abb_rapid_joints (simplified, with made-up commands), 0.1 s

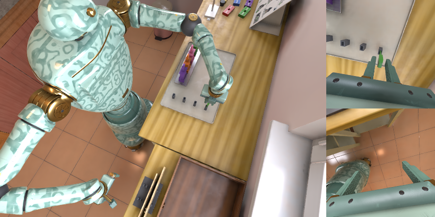R joints 8 94 -37 119 91 -64 51, 310 -450 794, 0 0 -100, 0 -100 0, 110. L joints 92 22 -92 70 118 -102 -6, 583 137 889, -3 1 -100, 100 6 -3, 25. Torso joints 290. Base. Camera 575 -253 1696, -22 30 -93, 89 44 -7
T_ROB_R: MoveAbsJ [8.3,94.3,-37.2,119.4,90.6,-64.3,50.9], v10, fine, tool0;
T_ROB_R: g_MoveTo 110.0;
T_ROB_L: MoveAbsJ [92.3,21.9,-91.8,70.0,118.2,-102.4,-6.4], v10, fine, tool0;
T_ROB_L: g_MoveTo 24.9;
Set_torso [290.4];
Set_base [0.0,0.0,0.0];

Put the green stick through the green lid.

T_ROB_R: MoveAbsJ [8.3,94.3,-37.2,119.4,90.6,-64.4,50.9], v10, fine, tool0;
T_ROB_L: MoveAbsJ [91.9,21.9,-91.8,70.0,117.7,-102.0,-6.6], v30, fine, tool0;
Set_base [0.2,0.2,0.0];
